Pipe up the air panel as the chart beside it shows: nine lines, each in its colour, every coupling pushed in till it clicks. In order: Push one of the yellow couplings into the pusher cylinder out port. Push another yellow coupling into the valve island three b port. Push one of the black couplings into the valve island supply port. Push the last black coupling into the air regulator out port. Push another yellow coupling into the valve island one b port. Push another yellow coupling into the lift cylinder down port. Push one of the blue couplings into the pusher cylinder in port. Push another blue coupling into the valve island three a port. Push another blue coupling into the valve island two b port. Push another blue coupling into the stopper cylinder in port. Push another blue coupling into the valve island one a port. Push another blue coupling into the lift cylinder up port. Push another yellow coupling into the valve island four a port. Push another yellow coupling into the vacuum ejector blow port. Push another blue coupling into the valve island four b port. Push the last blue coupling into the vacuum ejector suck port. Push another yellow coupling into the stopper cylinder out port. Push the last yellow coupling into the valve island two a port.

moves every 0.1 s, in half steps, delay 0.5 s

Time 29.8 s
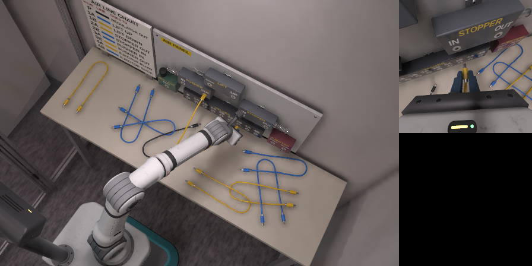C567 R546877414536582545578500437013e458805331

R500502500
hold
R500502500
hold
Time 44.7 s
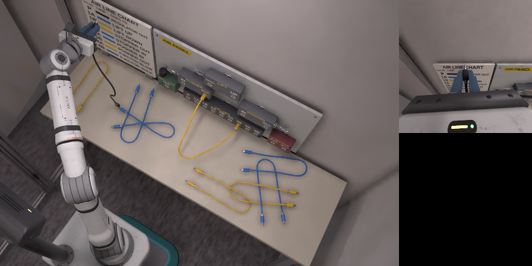C567 R420794469534536587593500463014e422801333

R584584442472504509500
R584584442475504510500
R582584443475504510500
R580590450475506510500
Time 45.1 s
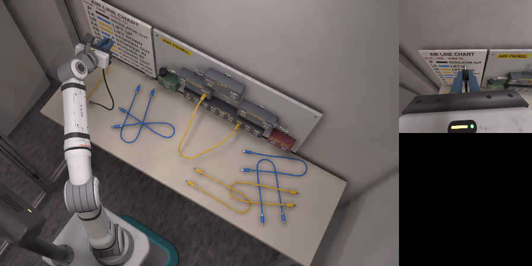C567 R432809462531549581593501464014e426799326

R574596459477508509500
R564608473481510508500
R554616487485512506500
R553620500489512505500
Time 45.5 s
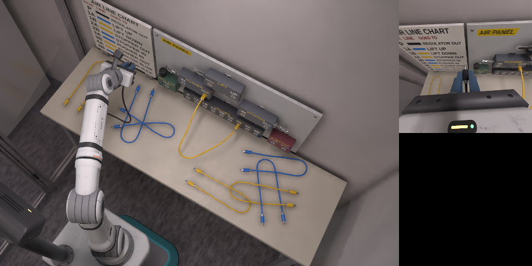C567 R452829448528567568592501462014e430798316

R558616506492510503500
R569608508496506501500
R578602511498504501500
R581592512
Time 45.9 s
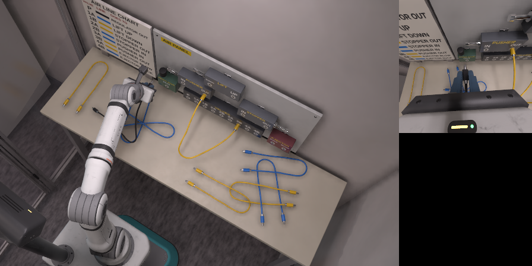C567 R465849442527577557590501456014e431798317

R577582512500500500500
R560562509
R541544506
R520522501
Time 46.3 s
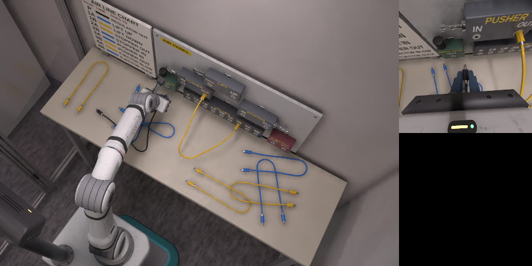C567 R478873444529581552587500451013e435800327

hold
R500500500
hold
hold
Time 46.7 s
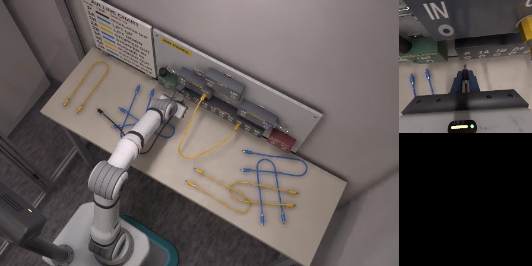C567 R493889446529581551587501451014e442803338

hold
R501502502500498500500
R503502508
R504502509500498500500
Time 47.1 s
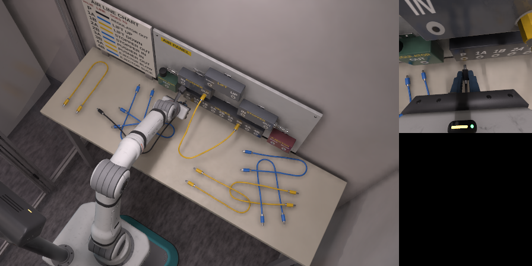C567 R495890446529581551587500451014e443804339

R505502511500496500500
R507500510
R507502510
R504502509
R504502509
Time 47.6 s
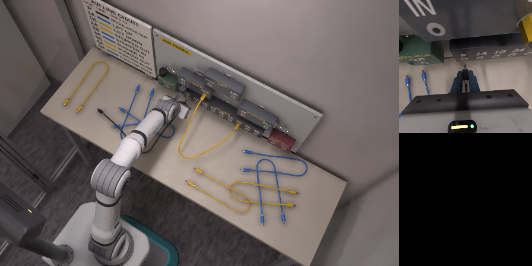C567 R495890447529581552587500451014e444804340

R506502508
R507502510
R505502514502500499500
R506502515
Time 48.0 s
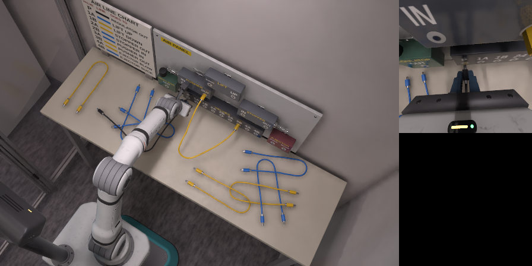C567 R496890449528581552588500453014e445805342

R507502514
R508502519
R509502520
R512502524
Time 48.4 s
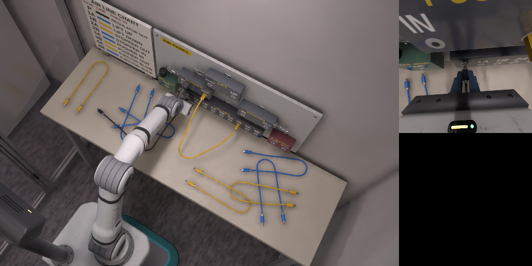C567 R497890451528581552588500453014e446806344

hold
hold
R506502513
R504502509
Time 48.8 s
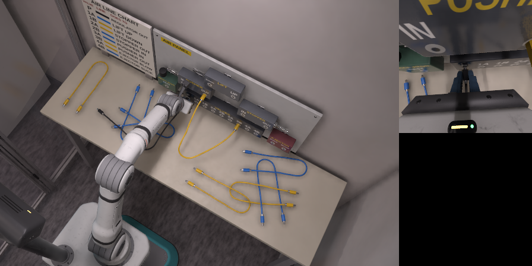C567 R498890452528581551588500452014e446807345

R503502508
hold
hold
R501504502500500500500
